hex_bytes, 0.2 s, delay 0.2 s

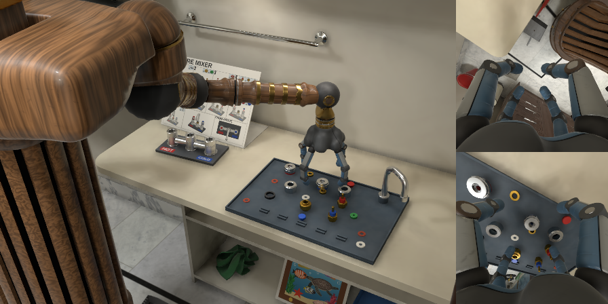R 254 992 1390, 0 100 0, 61 0 -79, 142, tips 0 -84 179, 78 0 179, 0 77 179, -76 0 179. L -534 791 1471, 0 100 0, 77 0 -63, 60, tips 0 40 179, 39 0 179, 0 -40 179, -40 0 179. Base. Camera 1067, -3 54 84, 100 6 0

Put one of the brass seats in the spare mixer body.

8008008008008008006E880084A80079E8008008007A480085D800800800800800800800800B19800800800800800800800800800800800800800800800
